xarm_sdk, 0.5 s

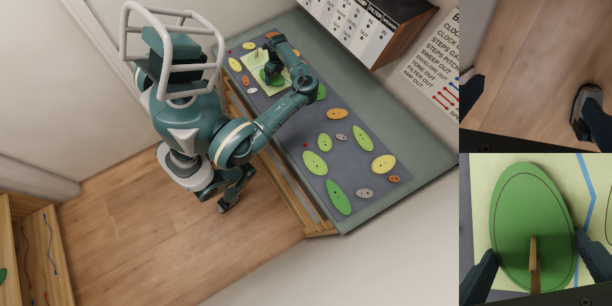R 517 2 846, 0 -1 -100, 100 7 0, 84. L 153 362 340, 0 1 -100, 0 -100 -1, 110. Base. Camera -138 -457 1773, 21 32 -92, 71 -70 -8
right.set_servo_cartesian([517.3, 1.7, 846.0, -179.8, 0.3, 94.1])
right.set_gripper_position(650)
left.set_servo_cartesian([152.9, 362.4, 339.6, -179.6, -0.2, 0.0])
left.set_gripper_position(850)
base.move(0.0, 0.0, 0.0)

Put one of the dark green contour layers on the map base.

right.set_servo_cartesian([517.5, 2.1, 839.4, -179.8, 0.3, 94.1])
right.set_gripper_position(565)
base.move(-0.1, -0.1, 0.0)
